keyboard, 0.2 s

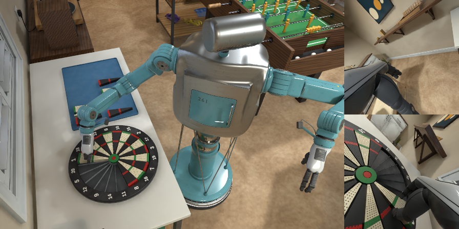R -363 1103 704, -13 99 0, 4 0 -100, 16, tips 15 25 124, 15 68 125, 6 44 63. L 514 878 498, 0 100 0, 31 0 95, 96, tips 15 12 123, 21 -106 124, 4 -106 125. Base. Camera 1149, 2 74 67, 100 -3 0

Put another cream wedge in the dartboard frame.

R> f1 x15 thumb 0 -7 1 index -1 6 1
